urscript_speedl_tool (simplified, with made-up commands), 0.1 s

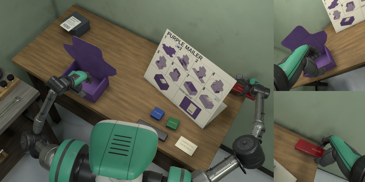R 536 1252 810, -20 97 15, 57 -1 82, 37, tips 15 23 124, 24 75 125, 6 75 125, -10 43 56, -22 42 51. L -245 1150 765, 7 99 12, -46 15 -88, 50, tips 15 -14 124, 21 -80 125, 4 -80 125, -13 -80 122, -27 -82 109. Base. Camera 2103, 0 84 54, 100 0 0

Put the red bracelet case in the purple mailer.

right: speedl(in_tool([-0.170, -0.056, -0.091, 0.00, 0.00, 0.00]), a=5)
right: rq_move(196)
right: set_thumb([0.000, 0.000, 0.000])
right: set_index([0.000, 0.000, 0.000])
right: set_middle([0.000, 0.000, 0.000])
right: set_ring([0.000, 0.000, 0.000])
right: set_little([0.000, 0.000, 0.000])
left: speedl(in_tool([0.000, 0.000, 0.000, 0.00, 0.00, 0.00]), a=5)
left: rq_move(121)
left: set_thumb([0.000, 0.000, 0.000])
left: set_index([0.000, 0.000, 0.000])
left: set_middle([0.000, 0.000, 0.000])
left: set_ring([0.000, 0.000, 0.000])
left: set_little([0.000, 0.000, 0.000])
set_base([0.000, 0.000, 0.00])
